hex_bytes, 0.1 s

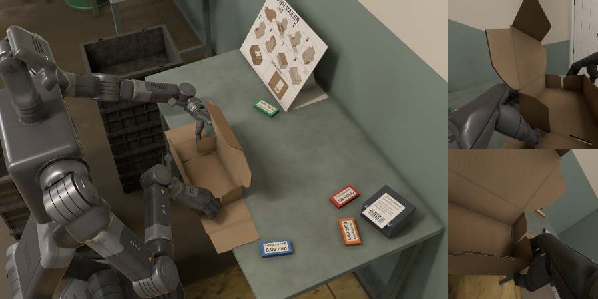R -107 1386 942, 14 99 -1, 99 -14 -4, 37, tips 14 20 125, 21 72 126, 4 73 126, -12 73 122, -28 75 109. L -84 1386 1217, 12 69 -72, -82 47 31, 70, tips 24 -5 122, 21 -91 125, 4 -90 125, -12 -91 122, -27 -91 108. Base. Camera 1415, -2 76 65, 100 3 0

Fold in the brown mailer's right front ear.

86D7D77F18708017F5AB280480C7FB8008008008008008008007E18008007D7800800800800800800800262800800800800800800800800800800800800800800800800800800
